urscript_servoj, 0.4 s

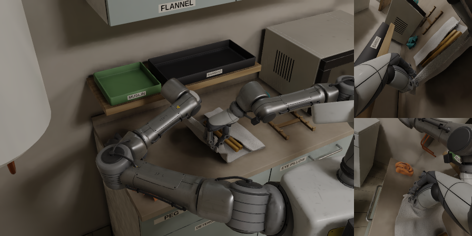R joints 84 30 -71 114 73 -55 25, 512 164 120, 0 4 -100, 17 98 3, 0, tips 19 49 132, 28 61 136, 6 62 135, -11 55 132. L joints 60 64 -51 112 67 -56 -6, 707 225 128, 35 14 -93, -48 88 -5, 1, tips 17 -44 134, 25 -61 135, 6 -62 136, -11 -55 132. Torso joints 662. Base. Camera -419 521 996, 78 -18 -61, -23 -97 -1
servoj([1.4675, 0.5235, -1.2416, 1.9964, 1.2794, -0.9615, 0.4372]) # right
rq_move(255) # right
set_thumb([0.019, 0.049, 0.132]) # right
set_index([0.028, 0.061, 0.136]) # right
set_middle([0.006, 0.062, 0.135]) # right
set_ring([-0.011, 0.055, 0.132]) # right
servoj([1.0400, 1.1170, -0.8821, 1.9591, 1.1722, -0.9834, -0.0988]) # left
rq_move(252) # left
set_thumb([0.017, -0.044, 0.134]) # left
set_index([0.025, -0.061, 0.135]) # left
set_middle([0.006, -0.062, 0.136]) # left
set_ring([-0.011, -0.055, 0.132]) # left
set_torso([0.662])
set_base([0.000, 0.000, 0.0000])

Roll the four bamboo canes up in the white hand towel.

servoj([1.4519, 0.4647, -1.2733, 1.9540, 1.2075, -0.9625, 0.4891]) # right
set_thumb([0.023, 0.080, 0.114]) # right
set_index([0.021, 0.038, 0.125]) # right
set_middle([0.005, 0.049, 0.129]) # right
set_ring([-0.011, 0.055, 0.131]) # right
servoj([0.9652, 1.1417, -0.8770, 1.9268, 1.1769, -0.8997, -0.1700]) # left
rq_move(255) # left
set_thumb([0.018, -0.060, 0.127]) # left
set_index([0.023, -0.051, 0.131]) # left
set_middle([0.006, -0.055, 0.133]) # left
